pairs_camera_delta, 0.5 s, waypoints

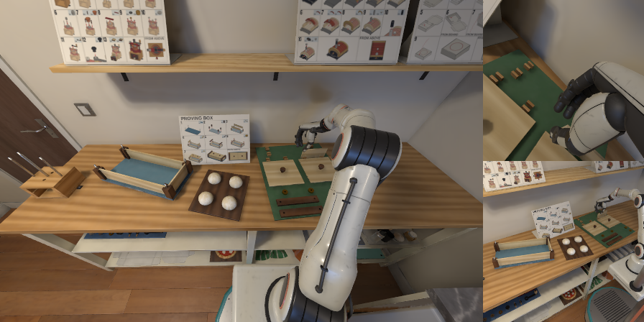R 356 -85 942, -1 73 69, -32 -65 69, 26, tips 22 43 176, 33 90 178, 9 90 178, -14 57 94, -30 56 85. Base. Head 0 44. Camera 1615, 0 -72 -70

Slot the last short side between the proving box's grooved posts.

position x=+114 y=-15 z=+44 rotation rx=+0.6 ry=+9.9 rz=+8.8 grip=-1 thumb thumb_x=-1 thumb_y=-1 thumb_z=+0 index index_x=+1 index_y=+0 index_z=+0 middle middle_x=+1 middle_y=+0 middle_z=+0 ring ring_x=+0 ring_y=+0 ring_z=+0 little little_x=+0 little_y=+0 little_z=-1 | base forward=+0 left=+0 turn_left=+0.0
